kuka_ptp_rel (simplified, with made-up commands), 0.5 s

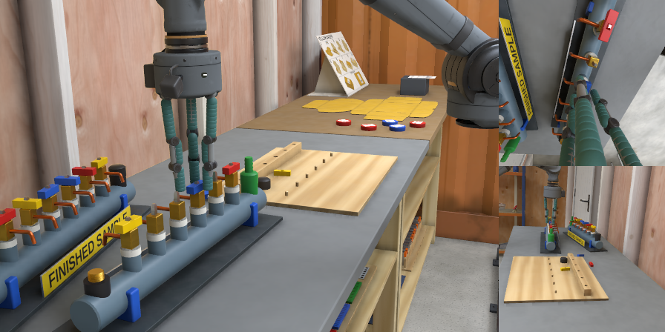R joints -21 -6 44 64 -25 86 36, 611 267 137, -1 0 -100, -55 -84 0, 33. Torso joints 732. Base. Camera 176 1028 397, 39 -88 -27, -92 -40 -2

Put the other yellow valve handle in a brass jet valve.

PTP_REL {A1 3.16, A2 1.28, A3 -5.42, A4 1.71, A5 -2.20, A6 4.77, A7 -4.41}
GRIP(36.0)
